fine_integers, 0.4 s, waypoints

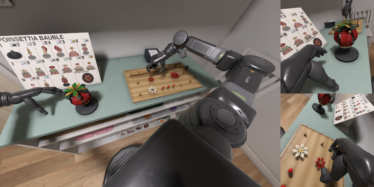R 370 -469 903, -3 4 -100, 61 80 1, 35, tips 15 12 111, 15 81 112, 6 43 74, -10 41 66, -21 39 59. L 562 84 860, -37 -39 -84, -31 91 -29, 96, tips 15 12 123, 21 -106 124, 4 -106 125, -13 -107 122, -28 -104 102. Base. Head -43 49. Camera 100 -55 1306, 40 -44 -80, -67 -74 7
37016,-46912,90300,-9928,-29411,-381,3496,1524,1241,11075,1528,8139,11166,619,4334,7392,-983,4074,6572,-2131,3908,5948,56229,8425,86040,3358,-26430,4926,9600,1506,1201,12308,2108,-10566,12423,400,-10620,12530,-1252,-10690,12154,-2812,-10437,10222,0,0,0,-7419,8546

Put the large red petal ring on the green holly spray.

33995,-56828,87844,-11073,-29197,-211,3490,1517,1288,11024,1529,8105,11119,621,4350,7321,-986,4076,6589,-2104,3909,5948,56225,8419,86111,3350,-26434,4930,9600,1506,1202,12308,2108,-10566,12423,400,-10619,12530,-1252,-10691,12154,-2812,-10437,10222,-1,5,2,-7416,8546
